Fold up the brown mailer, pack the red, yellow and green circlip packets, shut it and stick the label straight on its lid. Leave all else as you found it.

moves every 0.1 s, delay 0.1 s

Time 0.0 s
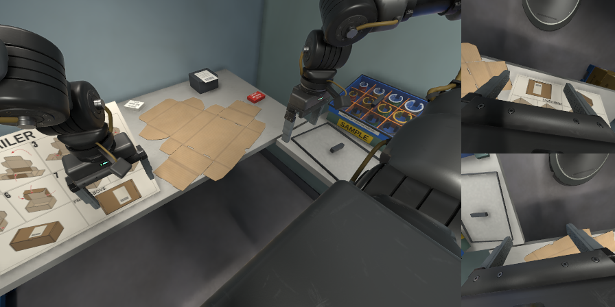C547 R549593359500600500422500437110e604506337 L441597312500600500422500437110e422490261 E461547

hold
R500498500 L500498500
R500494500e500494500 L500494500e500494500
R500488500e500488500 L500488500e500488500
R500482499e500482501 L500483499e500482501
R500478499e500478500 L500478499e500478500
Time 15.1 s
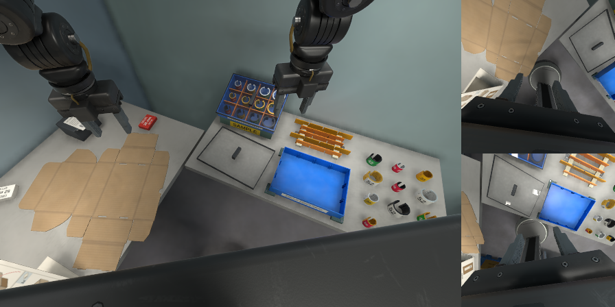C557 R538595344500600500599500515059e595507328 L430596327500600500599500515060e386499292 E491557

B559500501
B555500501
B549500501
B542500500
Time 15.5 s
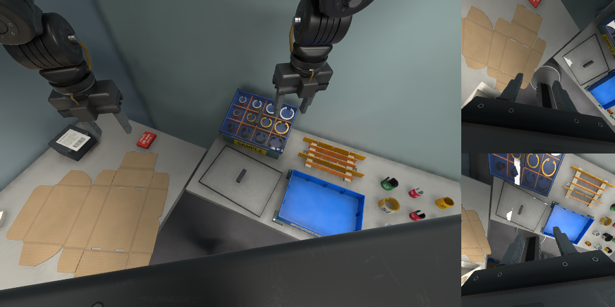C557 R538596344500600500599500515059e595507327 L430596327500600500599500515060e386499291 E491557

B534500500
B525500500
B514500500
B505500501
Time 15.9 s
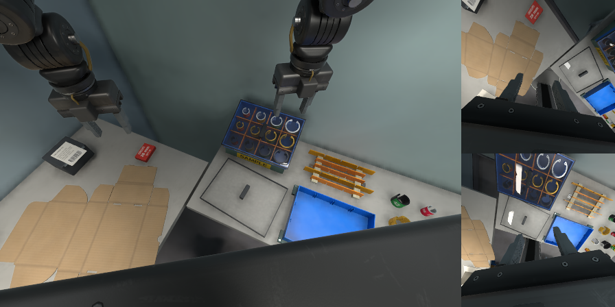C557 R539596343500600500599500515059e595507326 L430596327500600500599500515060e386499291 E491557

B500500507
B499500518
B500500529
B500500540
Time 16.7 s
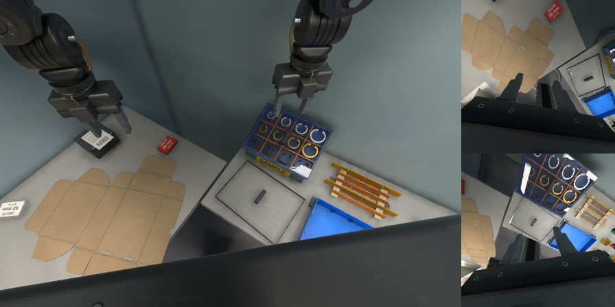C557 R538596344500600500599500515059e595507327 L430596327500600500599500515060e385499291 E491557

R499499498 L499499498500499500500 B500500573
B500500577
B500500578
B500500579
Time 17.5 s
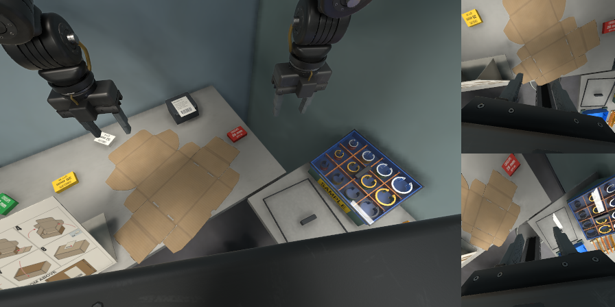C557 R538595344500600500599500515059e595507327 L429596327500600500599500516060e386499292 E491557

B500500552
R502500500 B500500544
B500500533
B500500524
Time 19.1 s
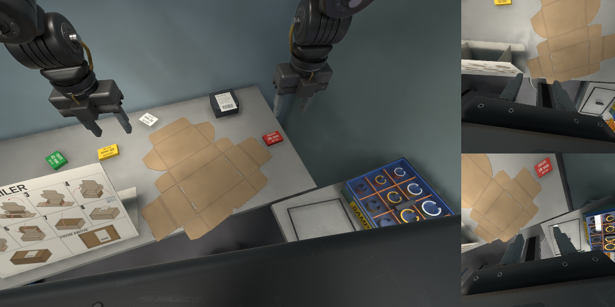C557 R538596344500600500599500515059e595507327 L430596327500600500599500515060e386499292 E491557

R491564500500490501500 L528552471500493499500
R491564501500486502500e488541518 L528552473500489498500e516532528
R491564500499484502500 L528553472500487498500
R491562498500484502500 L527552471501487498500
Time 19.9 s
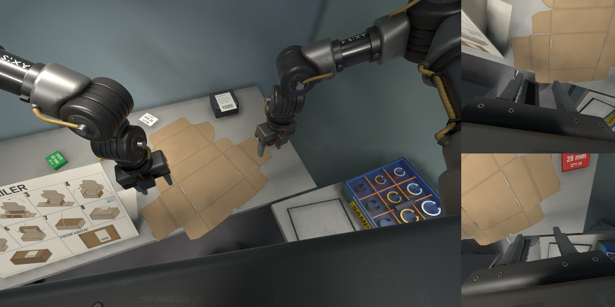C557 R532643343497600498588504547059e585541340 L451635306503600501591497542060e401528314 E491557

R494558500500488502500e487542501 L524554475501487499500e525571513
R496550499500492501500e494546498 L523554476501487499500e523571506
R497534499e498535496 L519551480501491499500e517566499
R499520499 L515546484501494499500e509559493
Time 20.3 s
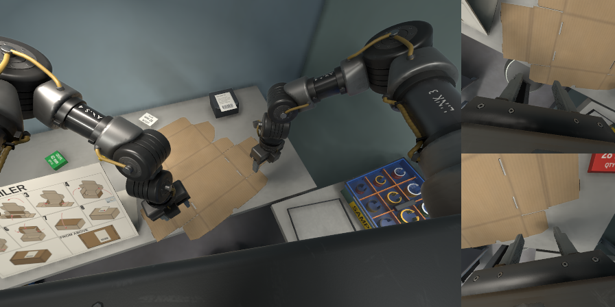C557 R529667343495600496578506562059e580559340 L461657296504600503581495558060e412555319 E491557

R500508500 L509534489e502543492
R500502500500500500500 L504520495
L500509499
hold
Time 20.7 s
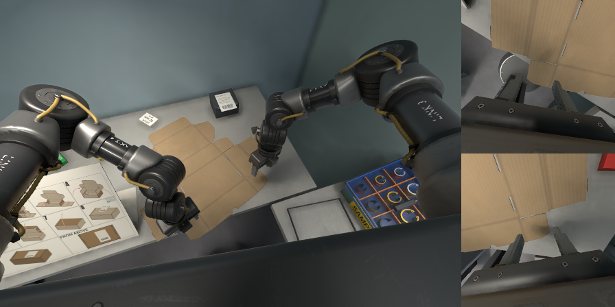C557 R529672343495600496578506562059e580564339 L465672291505600504578494563060e415573317 E491557

R500500500
hold
L500499500
hold
R500502500 L500502500
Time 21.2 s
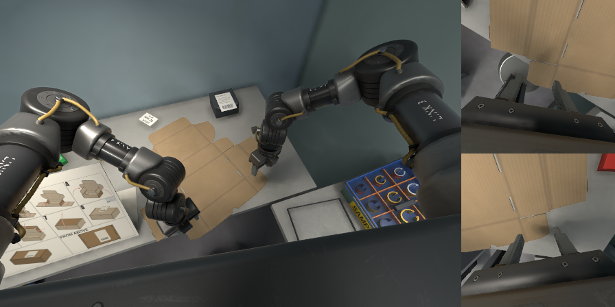C557 R529672343495600496578506562059e579564339 L465672291505600504578494563060e415573316 E491557

R501516500 L502516499
R502530500500499500500 L503530499e496530489
R501533500 L502532499e492535485
R500526500 L501525500e492527487
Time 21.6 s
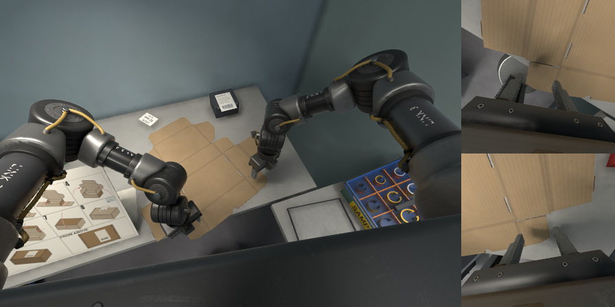C557 R530680343495600496577506563059e578568339 L465680291505600504578494563060e414579315 E491557

R500519500 L500517499500499500500
R500513499e501513496 L500510499
R500506500 L500504499500500500500
L500501500
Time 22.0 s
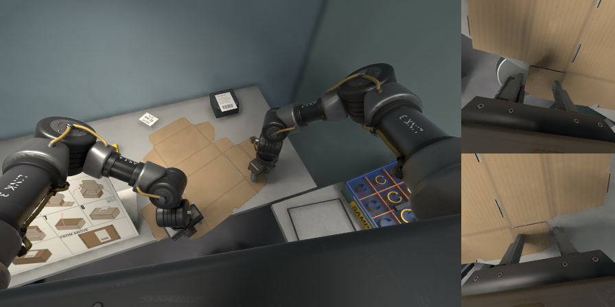C557 R530687343495600496577506563059e577575337 L466686291505600504577494563060e413587311 E491557

hold
hold
R500501498 L502502502
R498501497 L504503503
R496501495 L506503504
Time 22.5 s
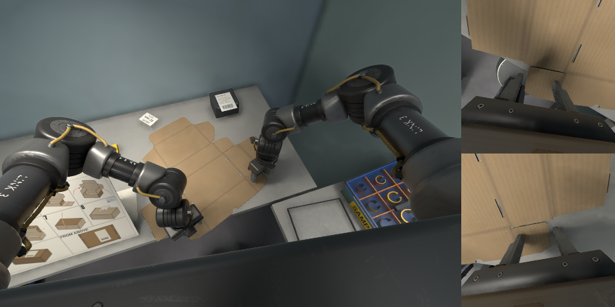C557 R530687343496600497577505563059e577575337 L466687291505600504578494563060e413587311 E491557

R494501492 L506500504
R495500486499503501500 L502499502500502500500
R499499481499506501500 L496498498500505500500
R502499476499508501500 L494498497500508499500
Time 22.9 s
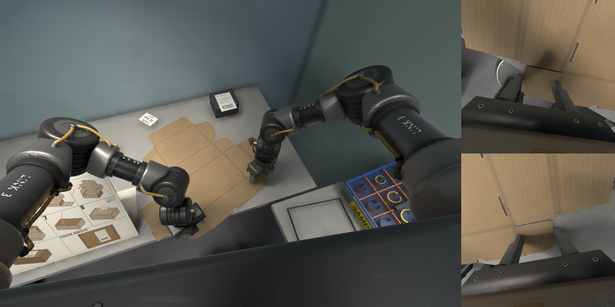C557 R528687341496600497578505562060e576576337 L467687292504600504578494562061e414587311 E491557

R503499473499509501500 L494499497500509499500
R504499472499509501500 L495499497500509499500
R505499474499509502500 L498499498501509499500e493503496
R507499479499508501500 L502499500501508499500e495506495
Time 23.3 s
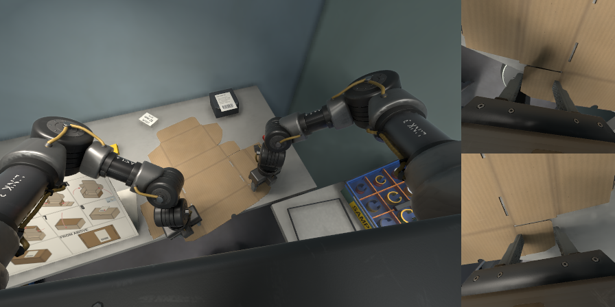C557 R531687331496600498585505553060e581578336 L464687290505600502585495553061e411587311 E491557

R509499485499506501500 L507500502501506499500
R511500492 L512500504
R513500498499502501500 L516499506
R513500501 L517499506500501500500
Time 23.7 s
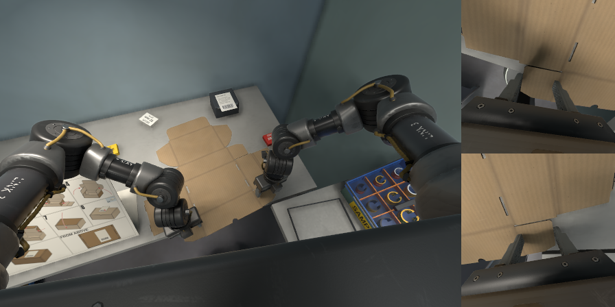C557 R535687326495600498589505545060e587579334 L465687290505600502589494545061e411588310 E491557

R512499502 L517499506
R506498501500500499500 L511498504500500501500
R501496500501500497500 L506496502499500502500
R497492498502500495500 L503493502498500504500
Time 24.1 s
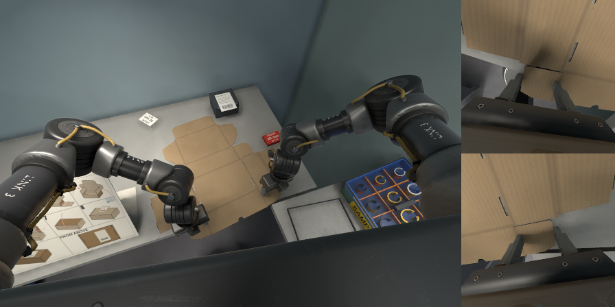C557 R540687327496600499590504544060e590578333 L470687292503600501590496544061e416588311 E491557

R496488498502500495500 L503489502498500505500
R494482497500499499500 L506482503500500502500
R492477496498500504500 L509477504502500496500
R487475493496500508500 L514475506504500492500
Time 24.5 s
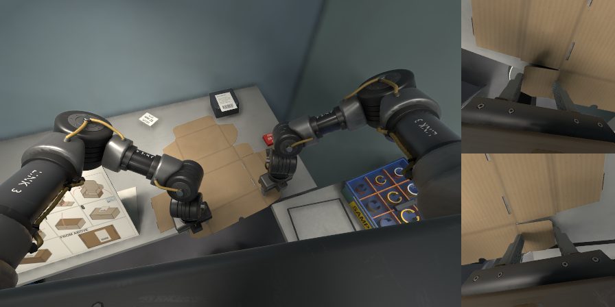C557 R540682327502600501589497545060e587576335 L471683293498600499590503544061e422585314 E491557

R482475491495500509490e512485501 L518475508505499491489
R478478489495500510500e509487501 L521478510505499490500
R476484488495500511479 L523484511505500489479
R474493487494499511500 L526492513505500489500
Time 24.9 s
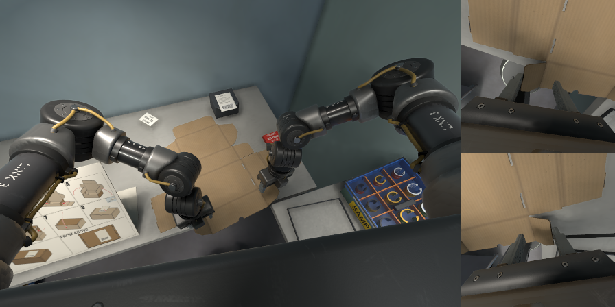C557 R535673325492600497589508544052e591570336 L476673295507600504589492544056e419579316 E491557

R476498489494500510490 L524498513505500490489
R478503489495500510500 L522503511505500490500
R480507489496500509490 L520508509504500491490
R483512490496500508500 L518512508504500492500
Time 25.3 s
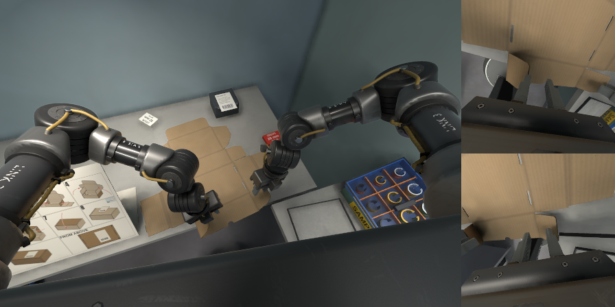C557 R525671319478597489587524543030e592572334 L486671300521597510587476543030e416582314 E491557

R484516492496500508500 L516516508504500492500
R486519494497500507500 L513519507503500493500
R488519495498500505500 L511519506503500495500
R491518495 L509519504
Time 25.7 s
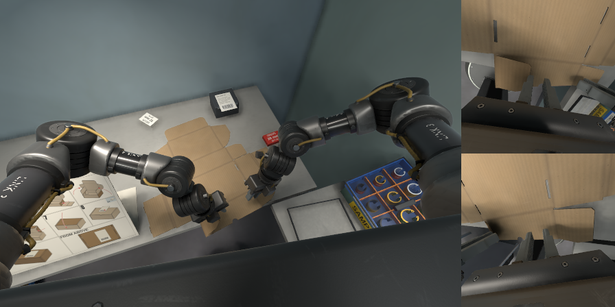C557 R518677316469594484584535542020e593580332 L492677303531594515584465542020e413590310 E491557

R493516496 L507517502
R496512497 L504512501
R499504500 L501505500
R504491502501500499500 L498494499499500501500
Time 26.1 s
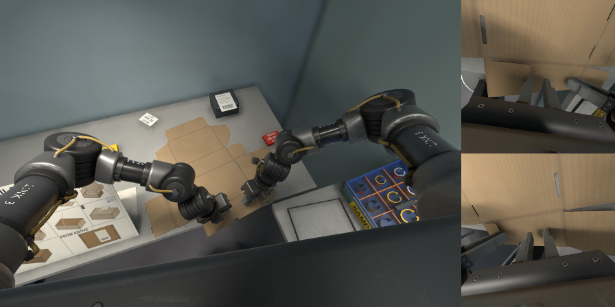C557 R515684315467593484583537542020e591585331 L495683305533593517583463541020e414595308 E491557

R508478505502500497500 L494483497498500503500
R513471507503500494500 L488473494497499505500e506474515
R518470509503500492500e500468511 L482470490496500508500e509470517
R522472510504500491500 L477471489495500509500e509468516
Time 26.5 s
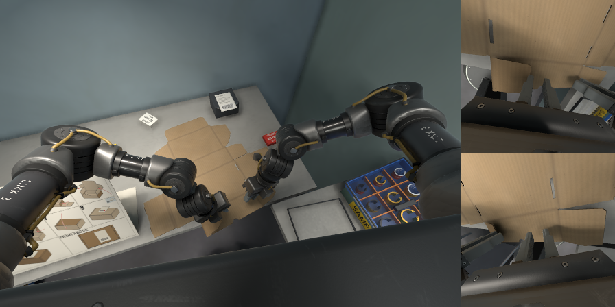C557 R518677316470594486584533542020e592580332 L492677303530594515585467542020e415589310 E491557

R523474511504500491510 L476474489495500510510
R522477511504500490500 L478477489495500510500
R519481513504500491536 L479480492496500509540
R512487524504500492500 L473486505496500508500
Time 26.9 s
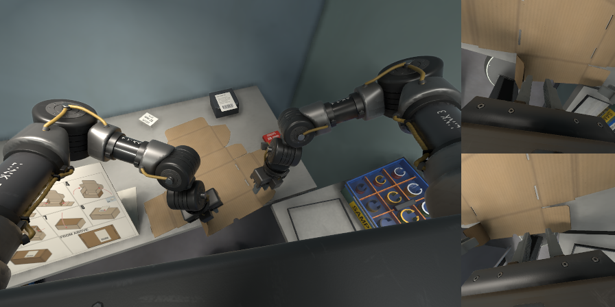C557 R527666320482598491588520544030e592568336 L484667299518598509588480544030e418578316 E491557

R505494537503500494500 L465493519497500506500
R499497546502500495500 L461497528497500505500
R497500548502500495500 L462500530498500504500
R494502547 L466503532498500503500
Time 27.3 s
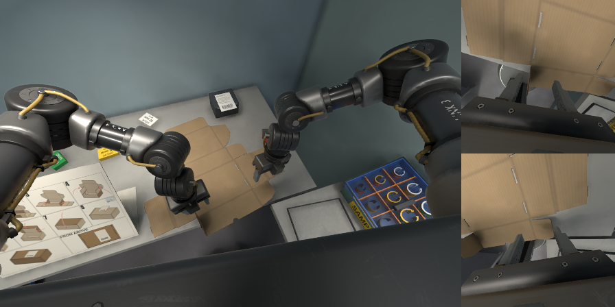C557 R530663333491600496589510544060e588562338 L471663304509600504589490544060e411570317 E491557

R492505544501500498500e478497505 L470505533499500502500
R489507544e473501505 L472507536
R486509543e471504504 L474509537
R484511543e470508502 L474512539
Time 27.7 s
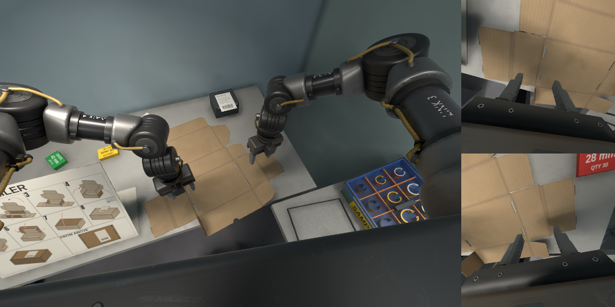C557 R527665352495600497589506544060e579561340 L459665318506600502589494544060e400568314 E491557

R484512542e464510502 L476512538
R486511539 L477510535
R488509534 L481509530
R492505524 L487506521
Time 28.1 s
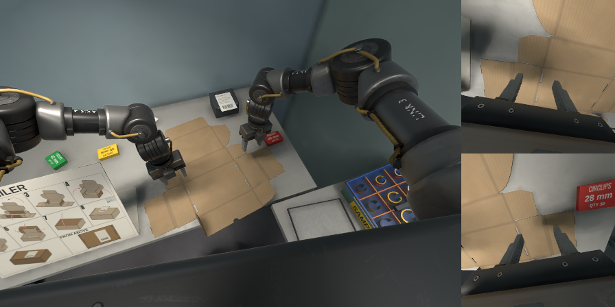C557 R521669368495600496589506544060e566564340 L449669333506600502589494544060e397568312 E491557

R495503514 L493503512
L497501505
hold
hold
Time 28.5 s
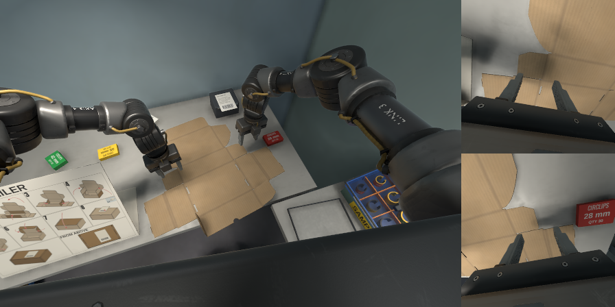C557 R518671376495600497589506544060e558567340 L445671339506600502589494544060e397568312 E491557

hold
hold
R485517499500498500500 L488516493500498500500
R473533498500496500500 L478533488500496500500e488518489
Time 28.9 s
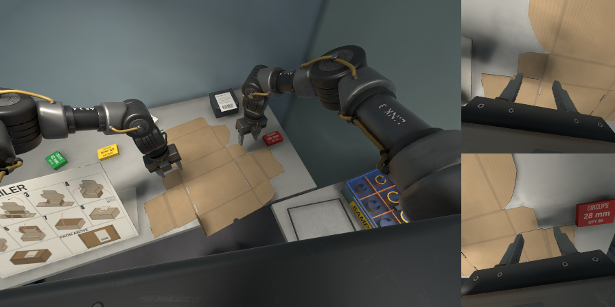C557 R518671376495600497589506544060e558567340 L445671339506600502589494544060e396568312 E491557

R475540497 L480540489
R488533500 L490534497
R497523499 L500522500
R499512498 L507510502
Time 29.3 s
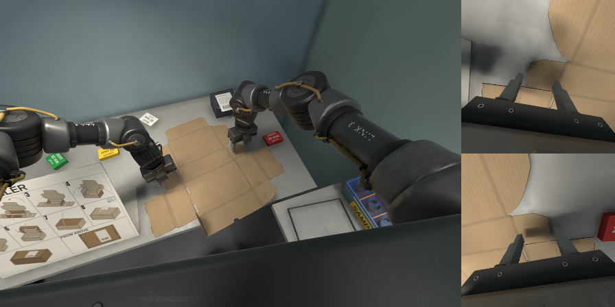C557 R511684375495600497588506547060e544579334 L439685336506600502588494548060e396576308 E491557

R497504497 L509502503
R494501496 L509502504
R499501497500501500500 L508501505500501500500
R506500499500502501500 L510500507501502499500
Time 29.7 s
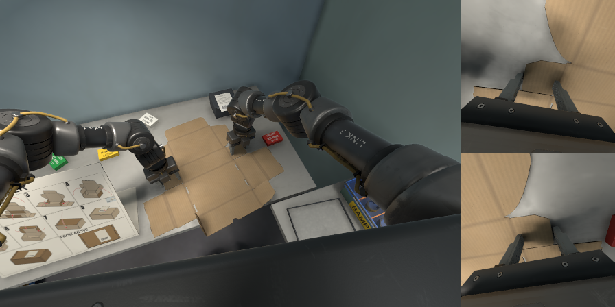C557 R509687374495600497588506548060e540582333 L440687337505600502588495548061e397579309 E491557

R513499501499502501500 L515499510501503498500
R515499502499502501500 L517499510
R511500501 L515499507
R506499500500501500500 L510499504
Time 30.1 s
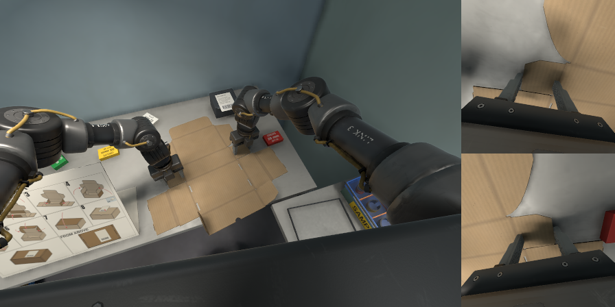C557 R514687375495600497589506545061e546581334 L444687339505600502589495545061e401579310 E491557

R501498499501500499500 L507498502500501501500
R498496499502500497500 L504496501499500503500
R498493499502500495500 L504492502498500505500
R497488499502500495500 L504487502498500505500
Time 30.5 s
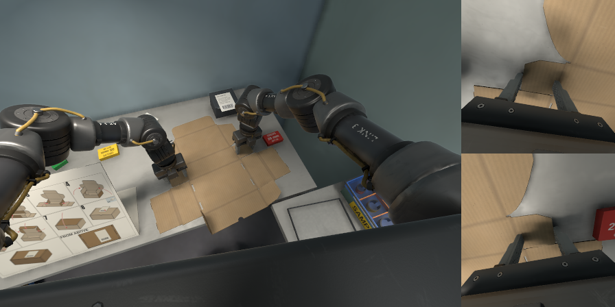C557 R516686375497600499590503544061e548580335 L446687340502600501589498545061e405579312 E491557

R494482497500500499500 L506481503500500501500
R491477495498499504500 L508477504502500496500
R486474493496499507500 L513474506504500493500
R482475491496500509489 L517474509504500491489
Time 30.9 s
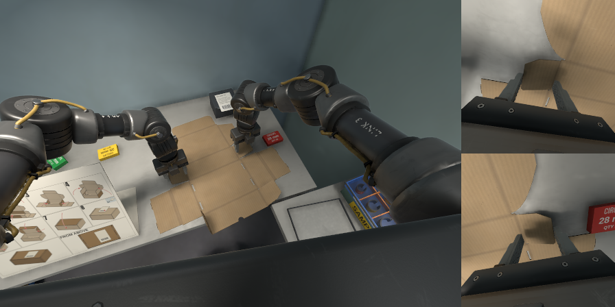C557 R515680374500600500590500545061e549574337 L447680341500600500589500545061e406575314 E491557

R479479489495500510500 L521478511505500490500
R477485488495500510479 L524484512505500489482
R475494488494500510500 L526493513505500489500
R478499491495500510490 L524499513505500490490e499504499
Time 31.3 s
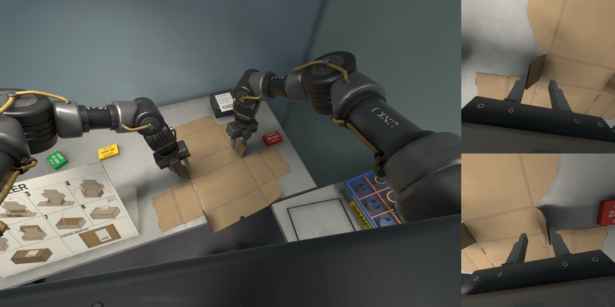C557 R507671371488599495589513544040e554569340 L454671345511599506589487544040e402571314 E491557

R479504490495500510500 L522504513505500490500
R480508490495500509490 L522512511505501490489
R482514492495500508500 L520521510505501491500
R484518495496500508500 L517531507503501492500
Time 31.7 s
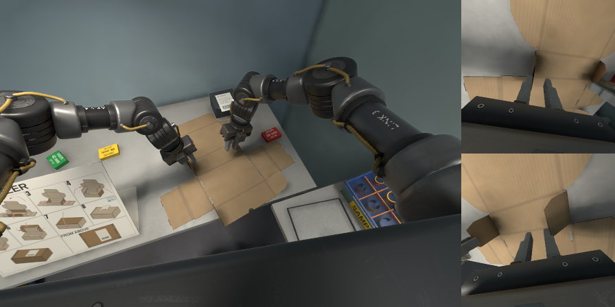C557 R499672367476596488586527543020e554573340 L463669350524596513586473543019e401572314 E491557

R486521497497500506500 L512539503500501494500
R487521498497500505500 L505543499499500497500
R488519497 L508528504501500496500
R492515496 L505515503
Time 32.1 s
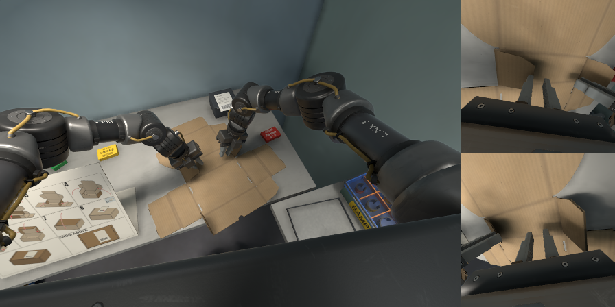C557 R492679363467593483583537542020e551580335 L469679351532593516584464542020e403581310 E491557

R496510496 L504509500
R501503499 L503504499
R505491503501500498500 L500494498498500502500
R508479506502500496500 L494482496497500504500
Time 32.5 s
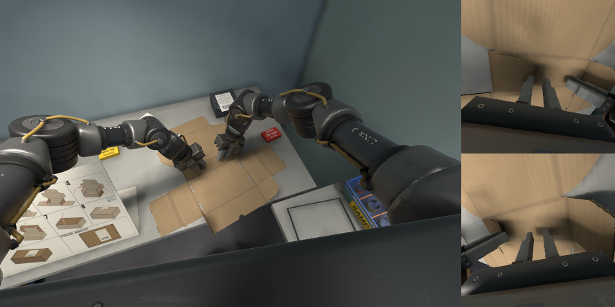C557 R491684363466593483583538541020e547583334 L471683353533593517583462541020e406584311 E491557

R513471507503500494500 L487472494497500506500
R518470507504500493500 L481469490496500508500
R522471509504500491500 L478471488496500509500
R523474511504500491510 L477474489495500509510e495473506
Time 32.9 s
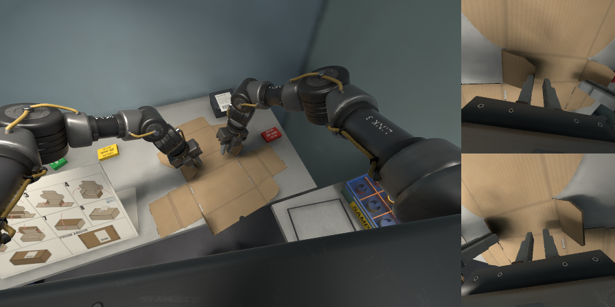C557 R496674365473596487585530543020e554574337 L466674350526596513586471543020e403576312 E491557

R522477512504500491500 L478477490495500509500e496474505
R522481508504500491540 L482480489496500509540e501477506
R527488494503500492500 L501487481499500510540
R534493480503500494500 L520492471503500510540
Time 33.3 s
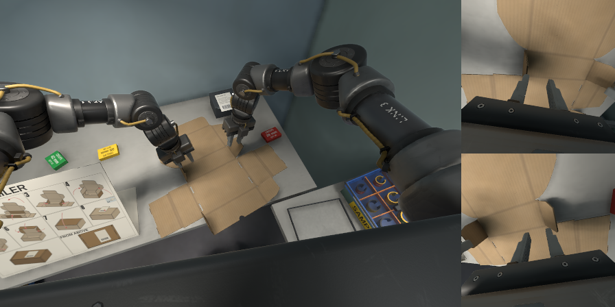C557 R505665369485599493588516544038e557565340 L458665346514599508588484544044e401566314 E491557

R538497472503500496500e540490502 L532496466505499510540
R539500469502500496500 L535497465506499511528
R535504467 L533499468506499511500
R531506466500500498500 L530504472505500510500e558501509
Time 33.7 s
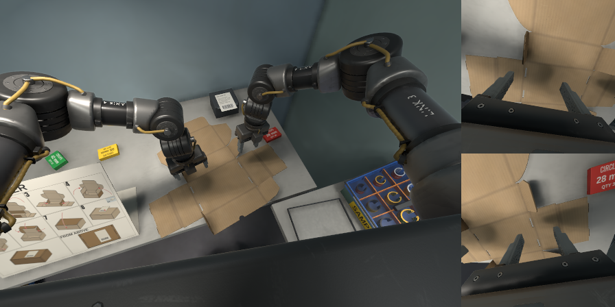C557 R519663360493600497589508544060e571561341 L468662334500599513589494544100e414565318 E491557

R527509464 L525517482503500506500e549509503
R525511463 L520529493e534521497
R524513462 L515537501e521527494
R523514462 L511537504500500500500
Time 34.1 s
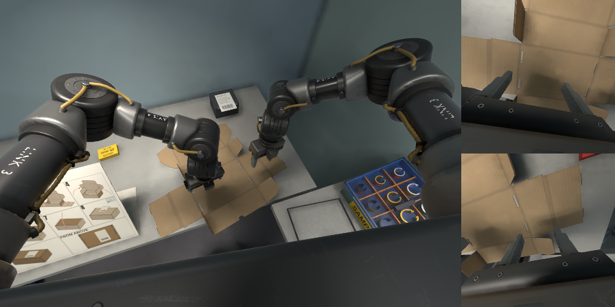C557 R530666345494600498589506544060e584563339 L478668326491598518590500545100e433570320 E491557

R522513465 L507526504
R520511468 L504515502
R514507478 L502506501
R508504487
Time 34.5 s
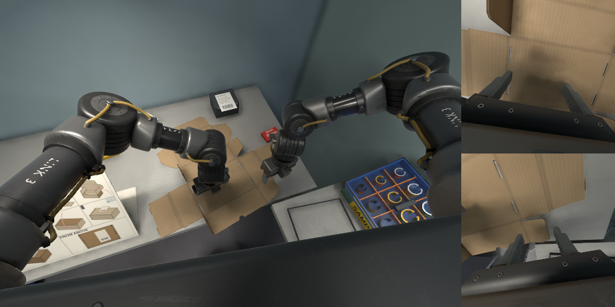C557 R540671331494600497589506544060e594567335 L482679327491598518590500545100e438577318 E491557

R503502495
L499500500
L500500500
hold
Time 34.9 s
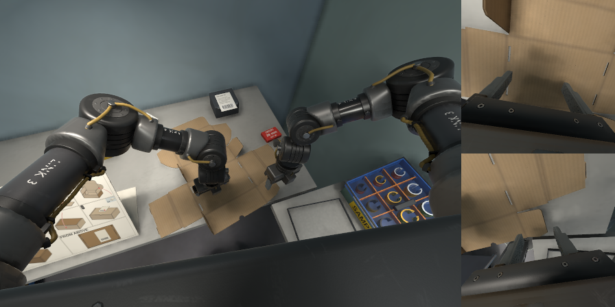C557 R542672328494600497589506544060e597569334 L482680327491598518590500545100e438578317 E491557

hold
R497510506500496500500 L498511498500496500500
R494521511500492500500 L497522497500492500500
R494527509500493500500 L497524497
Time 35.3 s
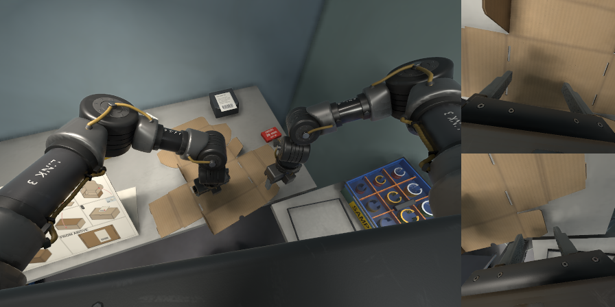C557 R541673329494600497589506546060e596569334 L482681327490598518589500546100e438579317 E491557

R495523503 L499517499
R493513496 L499510499
R490503494
R489494495e492496504
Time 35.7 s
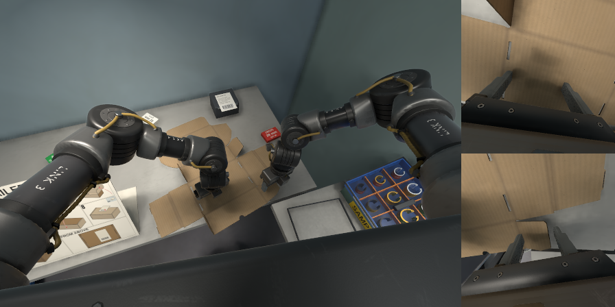C557 R539682330495600497586506551060e592576334 L481687327489598518586500551100e439583316 E491557

R490487497499500501500e495491504
R487482495498500503500e498489504
R484480493498500504489
R482481492497500506500
